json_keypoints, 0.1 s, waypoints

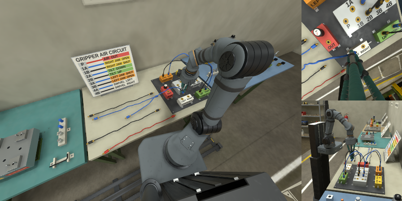R 440 -188 138, 14 -9 -99, 37 -92 14, 12. Base. Head -13 55. Camera 10 153 709, 56 -13 -82, -22 -98 0
{"arm": {"points": [423.5, -177.3, 256.0, 434.0, -173.5, 135.4, 445.8, -202.9, 139.8]}, "base": [0.0, 0.0, 0.000], "head": [-0.221, 0.961]}

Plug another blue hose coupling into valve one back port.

{"arm": {"points": [431.8, -206.9, 258.1, 460.3, -198.2, 141.5, 464.4, -217.7, 142.7]}, "base": [0.0, -0.2, 0.000], "head": [-0.218, 0.961]}
